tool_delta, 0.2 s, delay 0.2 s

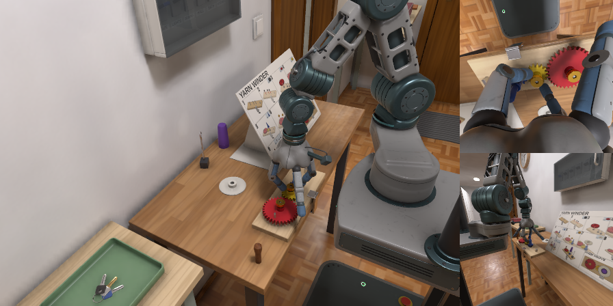R 132 670 728, 0 100 -1, -100 0 -7, 26, tips 0 -23 157, 123 0 140, 0 22 157, -122 0 140. Base. Camera 1500, -4 60 80, 100 7 0

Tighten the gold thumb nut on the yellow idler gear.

R500501500500499511481t500505499i501500498m500493498r499500498 B500500500
